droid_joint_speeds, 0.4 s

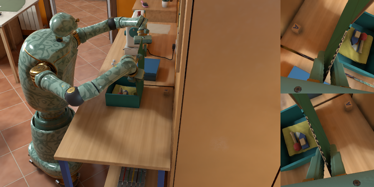R joints 112 42 -74 84 -95 92 -61, 627 -139 226, 13 60 -79, 98 -21 -1, 12. L joints 118 43 -82 83 143 -91 -9, 628 155 228, 13 -56 -82, -98 -22 -1, 12. Torso joints 158. Base. Camera 806 -1396 1026, -10 81 -58, 99 13 0

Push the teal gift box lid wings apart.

[-0.02, 0.16, 0.03, 0.49, -0.32, -0.28, 1.03, 0.91, 0.12, 0.16, -0.12, 0.45, -0.46, 0.36, 0.74, 0.89, 0.000, 0.000, 0.000, 0.000]
